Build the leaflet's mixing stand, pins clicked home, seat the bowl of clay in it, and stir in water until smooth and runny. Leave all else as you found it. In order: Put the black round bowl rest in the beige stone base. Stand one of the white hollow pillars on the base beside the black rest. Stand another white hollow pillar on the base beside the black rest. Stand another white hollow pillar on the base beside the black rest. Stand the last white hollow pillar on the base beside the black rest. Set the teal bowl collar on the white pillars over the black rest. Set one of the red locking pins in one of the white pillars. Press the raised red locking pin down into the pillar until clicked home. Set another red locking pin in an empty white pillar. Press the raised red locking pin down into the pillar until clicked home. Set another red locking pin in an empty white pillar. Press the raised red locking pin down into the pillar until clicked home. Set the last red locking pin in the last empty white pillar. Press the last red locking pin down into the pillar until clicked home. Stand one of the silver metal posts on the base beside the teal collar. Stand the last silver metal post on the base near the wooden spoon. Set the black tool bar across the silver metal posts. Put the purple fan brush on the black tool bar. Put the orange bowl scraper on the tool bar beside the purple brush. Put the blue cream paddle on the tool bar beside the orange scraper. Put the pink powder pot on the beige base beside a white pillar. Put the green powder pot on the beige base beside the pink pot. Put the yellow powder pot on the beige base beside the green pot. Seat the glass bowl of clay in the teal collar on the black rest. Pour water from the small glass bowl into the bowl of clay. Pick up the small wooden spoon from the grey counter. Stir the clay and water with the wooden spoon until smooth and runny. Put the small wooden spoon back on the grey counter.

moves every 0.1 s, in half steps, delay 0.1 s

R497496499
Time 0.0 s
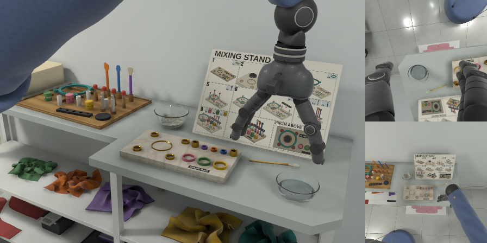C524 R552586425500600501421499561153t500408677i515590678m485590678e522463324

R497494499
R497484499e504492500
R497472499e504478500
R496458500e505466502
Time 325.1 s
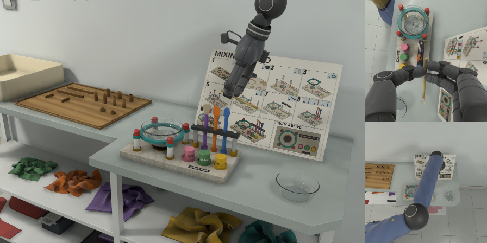C524 R531579492467593517542499591000t500488658i515509660m485509660e475473406

R386446520520528539500e499528408
R381464520523530540500e499562385
R382476522526530541500e493578377
R391492522526528536500e486584376
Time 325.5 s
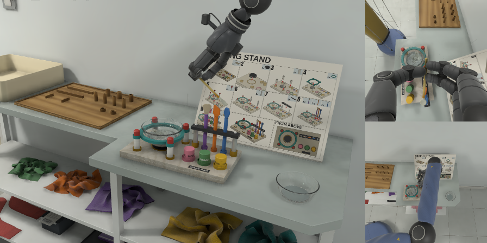C524 R507570497451578538560499580000t500488658i515509660m485509660e473481382

R402506522529526533500e479596380
R409514523530526530500e473600385
R414520520529526529500
R421522519527526525500
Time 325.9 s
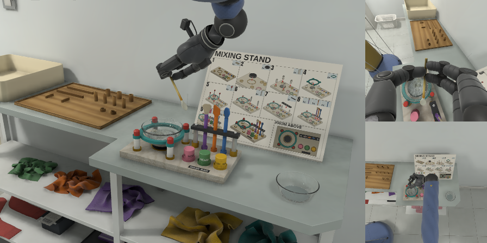C524 R490572502445562557572499570000t500488658i515509660m485509660e470494364

R441524515520520519500
R462526509515512513500
R482518504
R492508502
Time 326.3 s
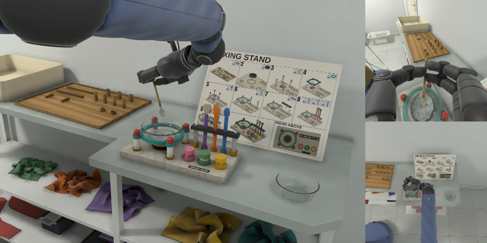C524 R480577505446548569579500561000t500488658i515509660m485509660e464508350

hold
hold
R492516502
R487534501t500504498i500496499m500496498
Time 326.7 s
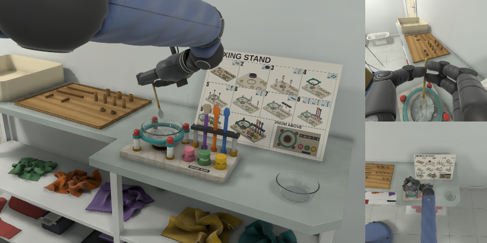C524 R480578505446547570579500561000t500488658i515509660m485509660e464508349

R490550502t500506497i500495498m500494497
R496554502t500507497e504512514
R499554503i500495497
R500544504t500507496
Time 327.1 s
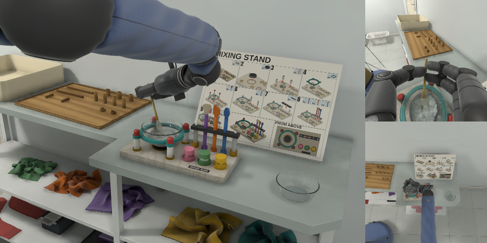C524 R479589505446547570579500561000t500488659i515509660m485509660e465511351

R494534507i500494497
R491522509
R486510502
R484500494
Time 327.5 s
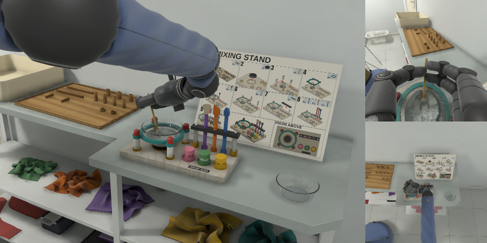C524 R478596507446547570579500561000t500488659i515509660m485509660e466513353

R490496487
R494496483
R501498484
R509498487
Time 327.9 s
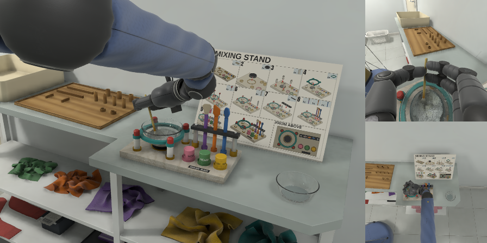C524 R477596503446547570579500561000t500488659i515509660m485509660e464513351

R515496495
R516496501
R514496511
R510496517
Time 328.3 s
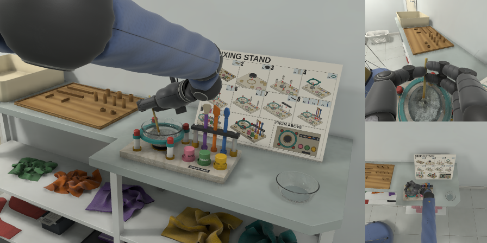C524 R481596503446547570579500561000t500488659i515509660m485509660e465513351

R499498522
R490498522
R481496516
R475496507
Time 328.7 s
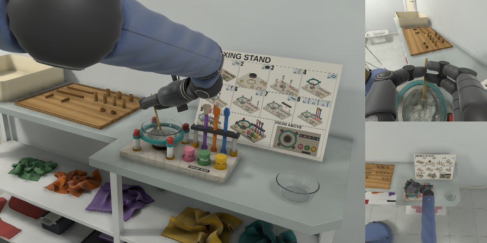C524 R480596508446547570579500561000t500488659i515509660m485509660e466514355

R474498497
R474498488e493498486
R484496479e492494482
R493496475
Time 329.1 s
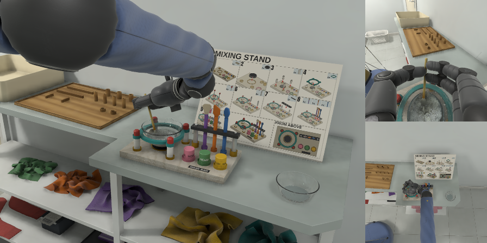C524 R476596506446547570579500561000t500488659i515509660m485509660e465514353

R506496475
R517498479
R524498491
R526496503
